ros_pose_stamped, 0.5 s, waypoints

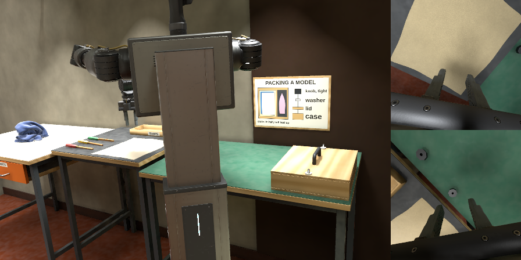R 547 -25 179, 0 0 -100, -89 -45 0, 48. L 556 253 193, 0 0 -100, -32 -95 0, 40. Base. Camera -1163 85 535, 97 -10 -23, -12 -99 -7
right_pose: {position: {x: 0.5466, y: -0.0247, z: 0.1786}, orientation: {x: 0.852, y: -0.523, z: 0.000, w: 0.002}}
right_gripper: {position: 0.0483}
left_pose: {position: {x: 0.5560, y: 0.2534, z: 0.1927}, orientation: {x: 0.987, y: -0.163, z: -0.002, w: 0.001}}
left_gripper: {position: 0.0402}
base: {forward: 0.0000, left: 0.0000, turn_left: 0.000}

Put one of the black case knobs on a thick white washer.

right_pose: {position: {x: 0.5466, y: -0.0266, z: 0.1785}, orientation: {x: 0.852, y: -0.523, z: -0.001, w: 0.001}}
left_pose: {position: {x: 0.5565, y: 0.2516, z: 0.1930}, orientation: {x: 0.987, y: -0.163, z: -0.002, w: 0.001}}
base: {forward: 0.0000, left: 0.0000, turn_left: 0.023}
